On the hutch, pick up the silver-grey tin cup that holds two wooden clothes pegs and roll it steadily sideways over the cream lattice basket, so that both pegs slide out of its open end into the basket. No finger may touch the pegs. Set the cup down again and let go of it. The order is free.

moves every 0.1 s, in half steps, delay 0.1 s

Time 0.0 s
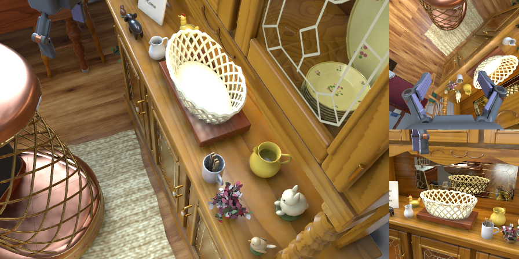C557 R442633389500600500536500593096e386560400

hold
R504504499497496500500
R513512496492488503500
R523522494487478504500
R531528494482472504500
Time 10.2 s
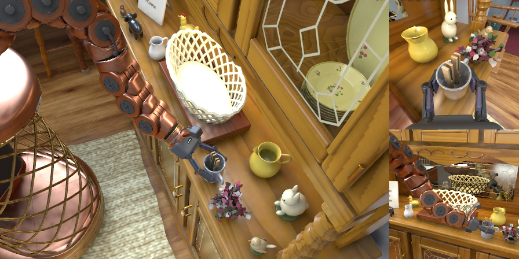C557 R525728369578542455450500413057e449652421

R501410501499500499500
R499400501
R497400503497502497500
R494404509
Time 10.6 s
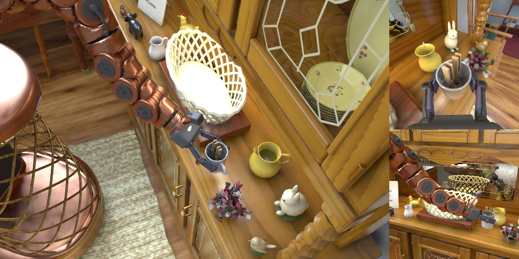C557 R525710369579542455450500413057e442639425

R492404517499500496500
R486410528497500494500
R482420541496502493500
R479444552
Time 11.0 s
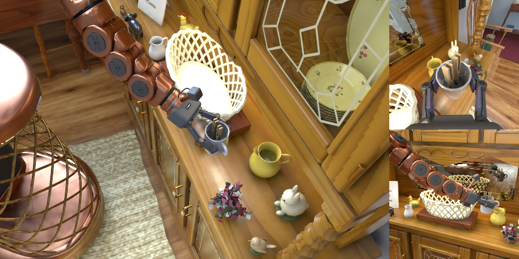C557 R523693373580539455451500413057e437630430

R479466550497502494500e473472538
R486486531e493474516
Re499490504
R500498500
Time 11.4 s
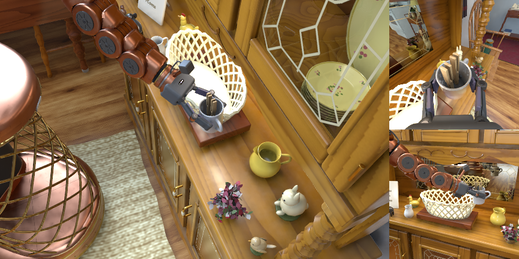C557 R519686382581536453450500414057e430625439

hold
hold
R499498501492496503500
R499498501482492507500
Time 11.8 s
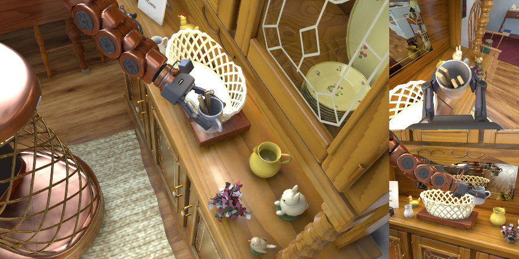C557 R519685382581536453450500413057e430625439

R496498504473490510500
R494498506469488511500
R493498510466488511500e503490503
R493498513465488513500e510478501
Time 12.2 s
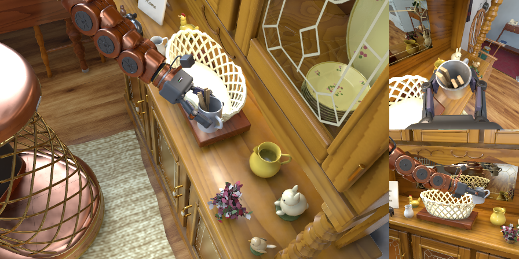C557 R519685384582532453458478412057e428629442

R489500517463490514500e499494510
R490496521465488513500e483514523
R492498525465490513500
R493498527465490513500e490508524
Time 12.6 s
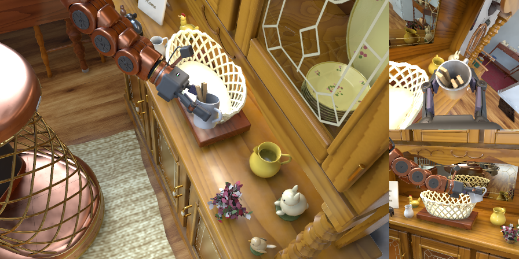C557 R517685387583528452468453418057e425631446

R497498531465490513500e493500518
R499500530466492514500e499498518
R504500535465490513500e500504517
R506500537465490513500
